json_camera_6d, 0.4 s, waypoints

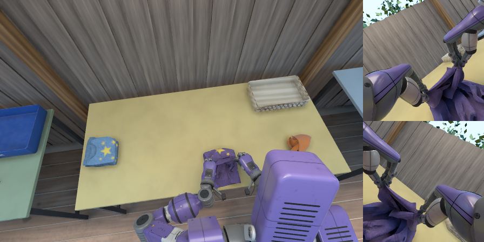R 306 210 1060, -16 -2 99, -35 -93 -8, 0, tips 15 36 125, 22 49 125, 2 49 127, -13 47 122. L 164 235 1056, 14 -6 99, -10 99 7, 0, tips 15 -36 125, 21 -50 125, 4 -47 126, -12 -47 122. Base. Camera 1943, -6 -49 -87
{"right": {"position": [0.306, 0.210, 1.060], "rotation": [-0.922, 0.360, -0.143, -0.352, -0.933, -0.080], "gripper": 0.000, "thumb": [0.015, 0.036, 0.125], "index": [0.022, 0.049, 0.125], "middle": [0.002, 0.049, 0.127], "ring": [-0.013, 0.047, 0.122]}, "left": {"position": [0.164, 0.235, 1.056], "rotation": [0.985, 0.112, -0.130, -0.104, 0.992, 0.073], "gripper": 0.000, "thumb": [0.015, -0.036, 0.125], "index": [0.021, -0.050, 0.125], "middle": [0.004, -0.047, 0.126], "ring": [-0.012, -0.047, 0.122]}, "base": [0.000, 0.000, 0.000]}

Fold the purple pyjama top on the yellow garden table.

{"right": {"position": [0.311, 0.261, 1.071], "rotation": [-0.922, 0.359, -0.147, -0.335, -0.928, -0.166], "gripper": 0.000, "thumb": [0.020, 0.071, 0.108], "index": [0.018, 0.028, 0.114], "middle": [0.006, 0.037, 0.120], "ring": [-0.013, 0.047, 0.122]}, "left": {"position": [0.171, 0.289, 1.066], "rotation": [0.985, 0.112, -0.131, -0.091, 0.983, 0.160], "gripper": 0.000, "thumb": [0.020, -0.071, 0.107], "index": [0.019, -0.030, 0.115], "middle": [0.005, -0.037, 0.120], "ring": [-0.012, -0.047, 0.122]}, "base": [0.000, 0.000, 0.000]}
